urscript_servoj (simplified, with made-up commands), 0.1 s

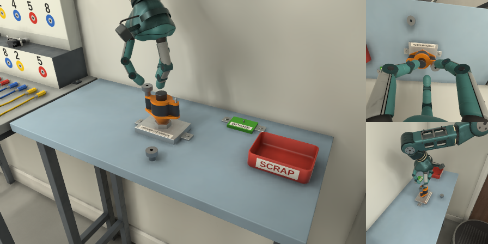R joints -38 44 37 -25 -111 -41, 471 248 135, 0 1 -100, 24 97 1, 37, tips 0 -27 152, 24 14 153, -23 13 153. Torso joints 831. Base. Camera 54 -204 393, 64 56 -52, 66 -76 -1
servoj([-0.6564, 0.7647, 0.6435, -0.4392, -1.9444, -0.7227])
rq_move(191)
set_thumb([0.000, -0.027, 0.152])
set_index([0.024, 0.014, 0.153])
set_middle([-0.023, 0.013, 0.153])
set_torso([0.831])
set_base([0.000, 0.000, 0.0000])

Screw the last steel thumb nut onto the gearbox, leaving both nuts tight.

servoj([-0.6734, 0.5757, 0.9715, -0.5690, -1.9702, -1.0102])
rq_move(190)
set_thumb([0.000, -0.028, 0.152])
set_index([0.023, 0.014, 0.153])
